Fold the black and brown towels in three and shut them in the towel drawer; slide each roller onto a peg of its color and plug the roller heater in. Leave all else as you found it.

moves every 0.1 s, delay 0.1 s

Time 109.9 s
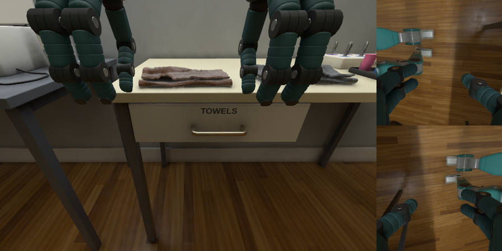C530 R520515299500598480500480402060t500461646i512538647m488538647e593470303 L478515300500598480501520598061t500540645i512462647m488462647e405470302 E500530

L500501502
hold
hold
hold
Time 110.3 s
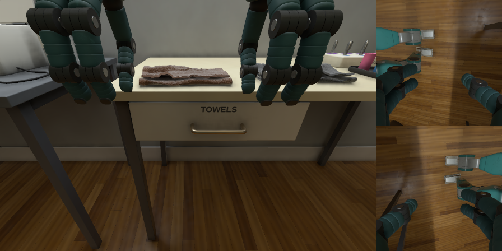C530 R520515299500598479500479402060t500461646i512538647m488538647e593470302 L478515299500598479501521598061t500540645i512462647m488462647e405470301 E500530

hold
hold
R500503503503500500500t500501500
R501507505507500500500i500499500m500499500
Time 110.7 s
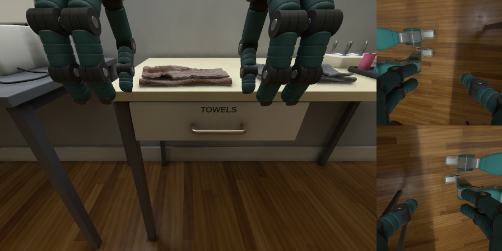C530 R520515299500598480500480402060t500461646i512538647m488538647e593470302 L478515299500598480501520598061t500540645i512462647m488462647e405470301 E500530

R502512508511500500500t500506499i500495499m500495499
R502515511514500500500t500502500i500498500m500498500
R502516513516500500500t500510498i500493499m500492499
R501516513516500500500t500501500i500500501m500499500
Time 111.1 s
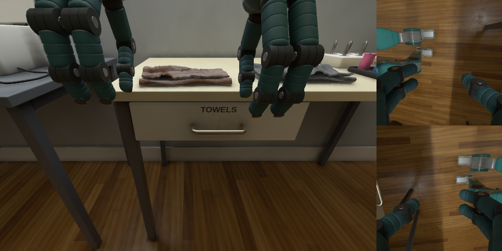C530 R521521304500600497500497400053t500464645i512535646m488535646e595471301 L478515299500598480501520598061t500540645i512462647m488462647e405470301 E500530

R501516512516500500500t500499500
R502517512516500500500t500497501i500501501
R502517512516500500500i500499500
R502516512516500500500m500500501
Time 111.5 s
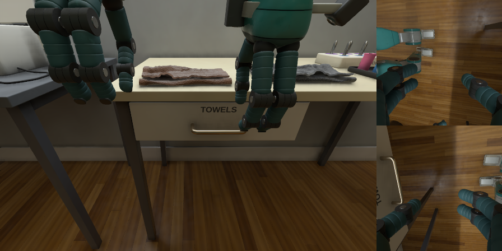C530 R521528310500598522500522402051t500465645i512534647m488533646e596475301 L478515299500598480501520598061t500540645i512462647m488462647e405470301 E500530

R501516512516500500500t500506499i500495499m500495500
R501517512516500500500t500502500i500498500m500498500
R502517512515500500500t500511498i500491498m500492498
R502517513515500500500t500500501i500499500m500499500
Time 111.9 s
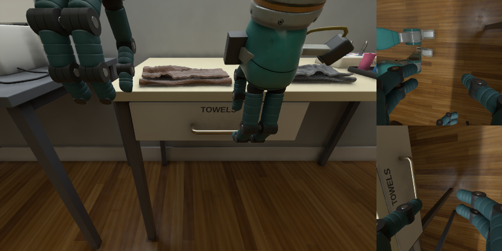C530 R522535316500590544500544410045t500468645i512531646m488531647e596480300 L478515299500598480501520598061t500540645i512462647m488462647e405470301 E500530

R501517513516499500500
R501517513516500500500t500497501i500502501
R502516513516500500500
R502517512516500500500t500501500m500499500
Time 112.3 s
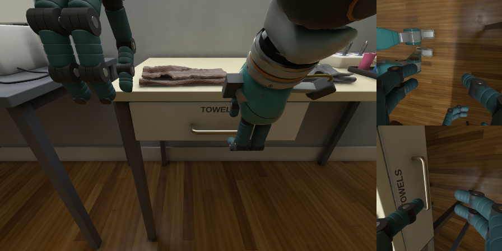C530 R522541321500579561500561421043t500469646i512529646m488529646e595486299 L478515299500598480501520598061t500540645i512462647m488462647e405470301 E500530

R501516512516500500500t500506498i500496499m500496499
R501516513516500500500t500501500i500499500m500499500
R501517517512500500500i500499500
R501518520507499500500
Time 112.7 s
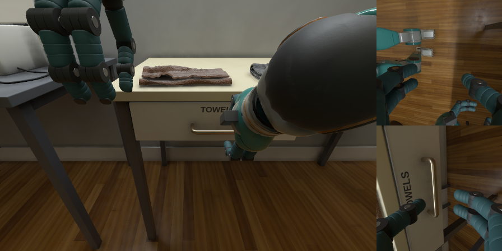C530 R523549328500561579500579439039t500472645i512528646m488528646e594495296 L478515299500598480501520598061t500540645i512462647m488462647e405470301 E500530

R501516519
R500511515
R500506508
hold
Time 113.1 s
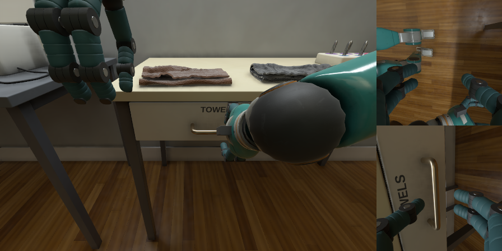C530 R523555335500557582500582443040t500471646i512528646m488528646e593497296 L478515299500598480501520598061t500540645i512462647m488462647e405470301 E500530

hold
R500500500
R500500501
R500502505
R500504509
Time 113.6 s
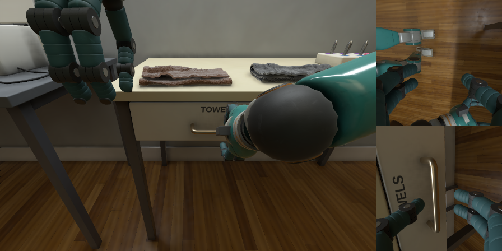C530 R523556336500558582500582442040t500471646i512528646m488528646e594496296 L478515299500598480501520598061t500540645i512462647m488462647e405470301 E500530

R500506514501501501500
R500507518
R500507516500500500500
R500505512
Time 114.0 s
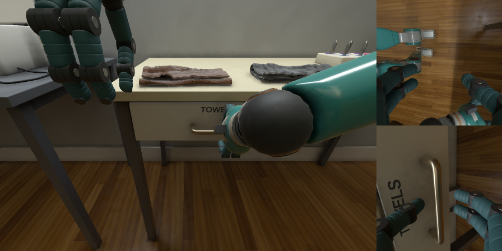C530 R523558343500557582499582443040t500471646i512528646m488528646e593497296 L478515299500598480501520598061t500540645i512462647m488462647e405470301 E500530

hold
R500500502
hold
R500500500
Rt500504500i500496500m500496500
Rt500505500i500495500m500495500
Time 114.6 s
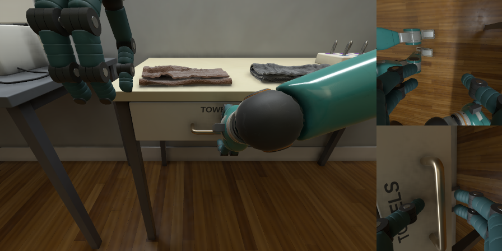C530 R523559345500557582500582443039t500471646i512528646m488528646e592497296 L478515299500598480501520598061t500540645i512462647m488462647e405470301 E500530

Rt500505500
Rt500505500i500495500m500495500
Rt500505500i500495500m500495500
Rt500505500
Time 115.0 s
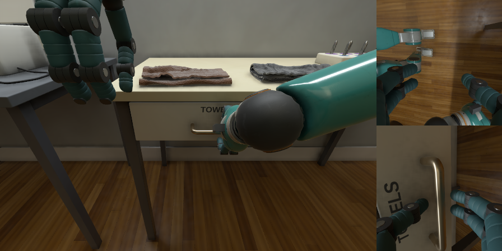C530 R523559345500557582500582443027t500478646i512522646m488521646e592497296 L478515299500598480501520598061t500540645i512462647m488462647e405470301 E500530

Rt500505500i500495500m500495500
Rt500505500i500495500m500495500
Rt500505500
Rt500505500i500495500m500495500
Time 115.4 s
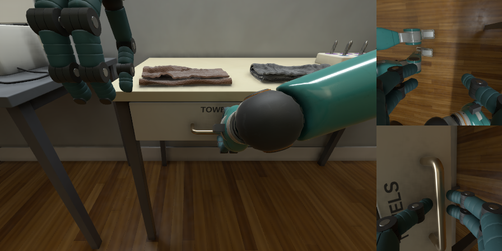C530 R523559345500557582500582443015t500484646i512516646m488516646e592497296 L478515299500598480501520598061t500540645i512462647m488462647e405470301 E500530

Rt500505500i500495500m500495500
Rt500505500i500495500m500495500
Rt500505500i500495500m500495500
Rt500507497i500495498m500494498
